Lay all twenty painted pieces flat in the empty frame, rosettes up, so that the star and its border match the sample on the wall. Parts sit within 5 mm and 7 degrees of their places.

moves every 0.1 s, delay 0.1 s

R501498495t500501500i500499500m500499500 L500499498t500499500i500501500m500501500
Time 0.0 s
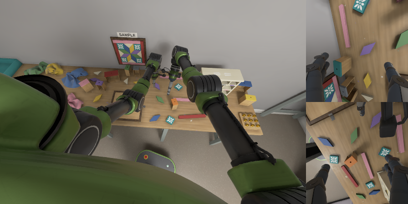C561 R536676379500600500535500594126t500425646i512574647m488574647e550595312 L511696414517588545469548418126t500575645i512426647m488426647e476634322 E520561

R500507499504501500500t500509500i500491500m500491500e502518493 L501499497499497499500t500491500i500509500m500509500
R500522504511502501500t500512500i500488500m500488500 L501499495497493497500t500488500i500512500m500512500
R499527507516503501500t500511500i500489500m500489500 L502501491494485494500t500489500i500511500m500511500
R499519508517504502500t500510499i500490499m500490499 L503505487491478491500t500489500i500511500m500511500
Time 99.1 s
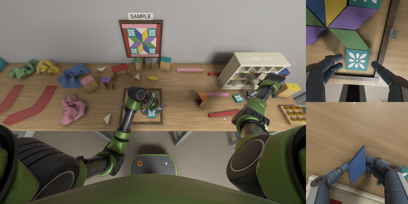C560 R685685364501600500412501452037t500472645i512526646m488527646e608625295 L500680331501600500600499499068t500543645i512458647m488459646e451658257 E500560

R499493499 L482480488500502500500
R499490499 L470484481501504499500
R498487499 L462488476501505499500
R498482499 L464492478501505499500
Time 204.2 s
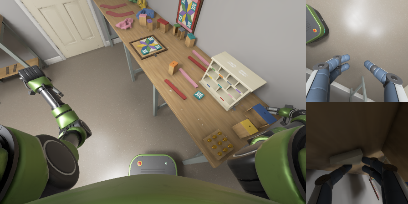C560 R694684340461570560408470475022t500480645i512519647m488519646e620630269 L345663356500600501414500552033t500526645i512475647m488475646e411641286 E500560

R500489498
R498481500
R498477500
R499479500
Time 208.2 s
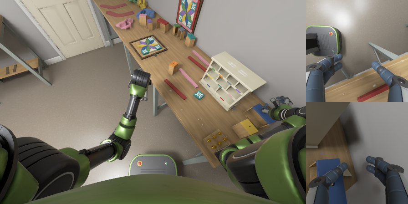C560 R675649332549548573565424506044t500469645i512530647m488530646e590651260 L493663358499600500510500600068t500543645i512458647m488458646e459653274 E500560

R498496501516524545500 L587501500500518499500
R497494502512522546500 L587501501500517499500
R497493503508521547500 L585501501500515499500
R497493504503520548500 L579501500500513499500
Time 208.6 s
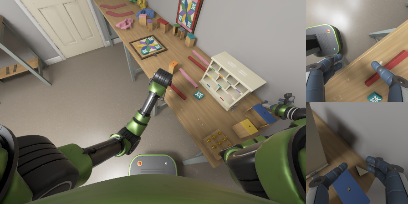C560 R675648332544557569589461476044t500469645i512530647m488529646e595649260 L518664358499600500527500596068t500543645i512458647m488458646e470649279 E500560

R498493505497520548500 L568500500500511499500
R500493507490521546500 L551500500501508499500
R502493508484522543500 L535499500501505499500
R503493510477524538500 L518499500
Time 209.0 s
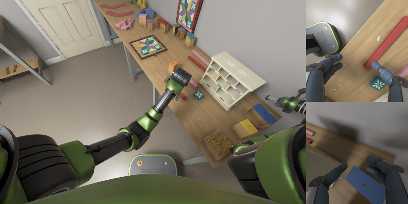C560 R674647334523576561588510454044t500469645i512530647m488530646e604644263 L542664359499600500540501592068t500543645i512458647m488458646e482642284 E500560

R505494512471526534500 L508499499500501499500
R506494514467529528500
R507495515467532523500
R508496514474539515500
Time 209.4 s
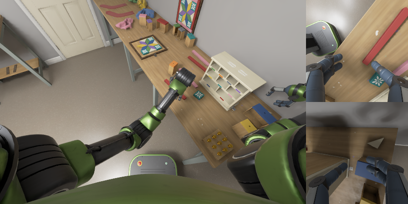C560 R675646338499596527559522423044t500469645i512530647m488530646e615633272 L547664359500600500542500591068t500543645i512458647m488458646e484641285 E500560

R508497513482546508500
R509498513488552502500 L498499499
R509498513491553499500
R509499513493549498500
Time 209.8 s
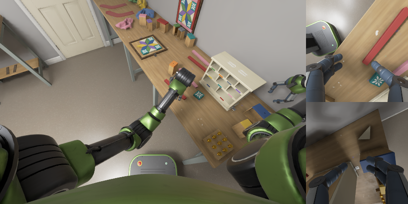C560 R679646342496600506510506401044t500469645i512530647m488530646e616628279 L547664358500600500542500591068t500543645i512458647m488458646e484641284 E500560

R509500512494542497500
R507501509496532497500
R505501506497522497500
R502501502499513498500
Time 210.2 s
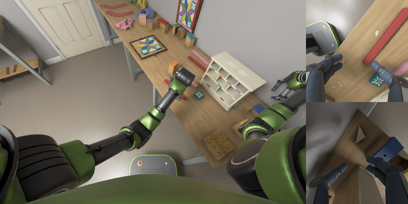C560 R682646346500600500465500406044t500469645i512530647m488530646e613628283 L547664359500600500542500591068t500543645i512458647m488458646e484641284 E500560

hold
R499499499
R499499499500500500500
hold
hold
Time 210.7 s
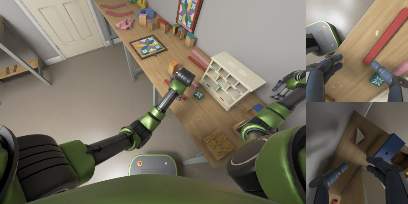C560 R683646346501600500457500410044t500469645i512530647m488530646e612629285 L547664359500600500542500591068t500543645i512458647m488458646e484641284 E500560

hold
hold
R499498499
L498499499
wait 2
B502502496
B508508485
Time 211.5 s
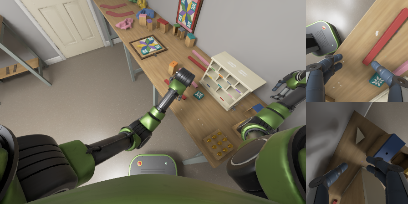C560 R683646346501600499458500409044t500469645i512530647m488530646e612629285 L547664359500600500542500591068t500543645i512458647m488458646e484641284 E500560

B516516469
B525523453
B532529441
B537533433
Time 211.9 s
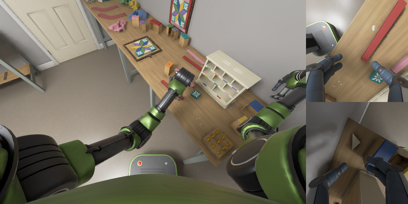C560 R682646347500600500458500409044t500469645i512530647m488530646e611629286 L546664359500600500542500591068t500543645i512458647m488458646e483641286 E500560

B539535429
B539535429
B536532433
B531528441
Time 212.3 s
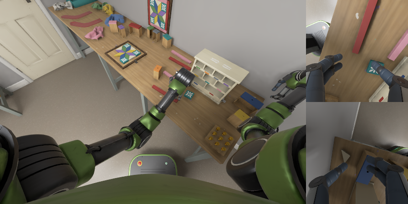C560 R683646346501600499458500409044t500469645i512530647m488530646e613629285 L547664359500600500542500591068t500543645i512458647m488458646e484641284 E500560

B524522454
B516515470
B507507486
hold
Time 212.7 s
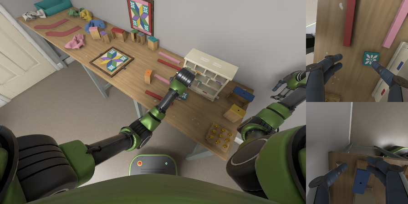C560 R683646346501600499458500409044t500469645i512530647m488530646e613629283 L547664358500600500542500591068t500543645i512458647m488458646e485641283 E500560

L500498498
hold
hold
hold
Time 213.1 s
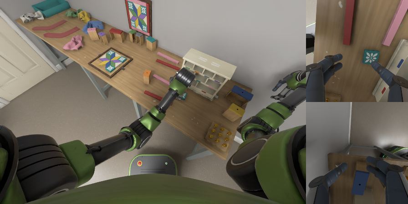C560 R683646346500600500458500409044t500469645i512530647m488530646e612629285 L547664359500600500542500591068t500543645i512458647m488458646e484641285 E500560

hold
hold
hold
R497497503500499500500 L503500503
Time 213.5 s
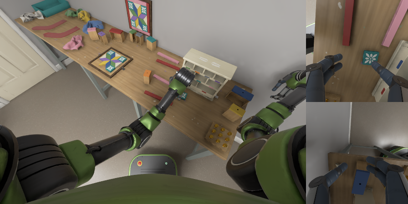C560 R683646346501600499458500409044t500469645i512530647m488530646e612629284 L547664359500600500542500591068t500543645i512458647m488458646e484641284 E500560

R494496510500498500500 L508503508
R490500523500496500500 L514511516
R486508533500494500500 L520520522
R482517545501492500500 L522527524
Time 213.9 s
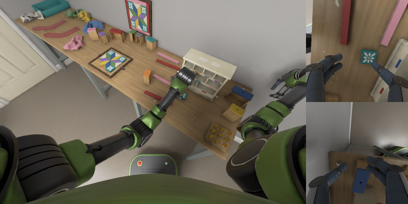C560 R682646348500600499459500409044t500469645i512530647m488530646e612628286 L548665361500600500542500591068t500543645i512458647m488458646e486639286 E500560

R479524552501490500500 L520529521
R477530555501490500500 L514526515
R477534554501490500500 L509520509
R480540546501492500500 L504513504501500499500
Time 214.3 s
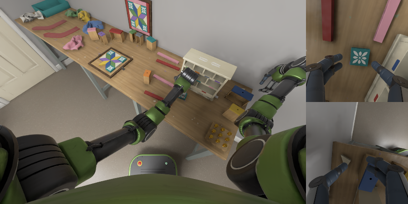C560 R676652363500600500468500405044t500469645i512530647m488530646e609625293 L555673368499600499542501591068t500543645i512458647m488458646e490634291 E500560

R484545537501494500500 L501507501
R489547524501496500500
R493544513
R496536504
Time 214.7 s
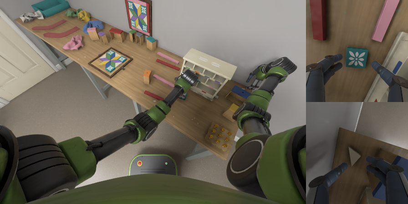C560 R670668379500600500477500403044t500469645i512530647m488530646e608621299 L557678370500600500542500591068t500543645i512458647m488458646e491633291 E500560

R498525500
R499515499
hold
R499502499
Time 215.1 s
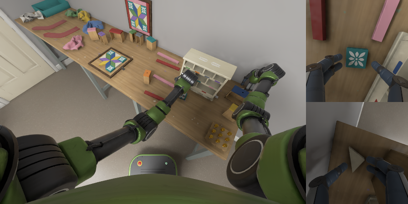C560 R669678381500600500477500403044t500469645i512530647m488530646e607621299 L557678370500600500542500591068t500543645i512458647m488458646e490633291 E500560

hold
hold
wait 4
R498498498
hold
